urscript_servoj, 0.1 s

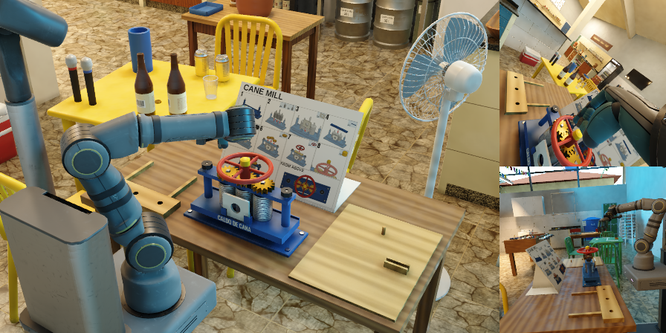R joints 40 -29 1 123 57 82 -84, 336 -10 302, 20 28 -94, 73 59 33, 0, tips 17 37 67, 15 37 104, 5 36 63. Torso joints 475. Base. Camera -652 -720 985, 72 46 -52, 53 -85 0
servoj([0.6954, -0.4984, 0.0134, 2.1554, 1.0029, 1.4264, -1.4726])
rq_move(255)
set_thumb([0.017, 0.037, 0.067])
set_index([0.015, 0.037, 0.104])
set_middle([0.005, 0.036, 0.063])
set_torso([0.475])
set_base([0.000, 0.000, 0.0000])

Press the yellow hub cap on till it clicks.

servoj([0.6962, -0.5054, 0.0071, 2.1571, 0.9968, 1.4389, -1.4703])
set_index([0.015, 0.039, 0.105])
set_middle([0.005, 0.036, 0.062])
set_base([0.000, 0.000, 0.0002])
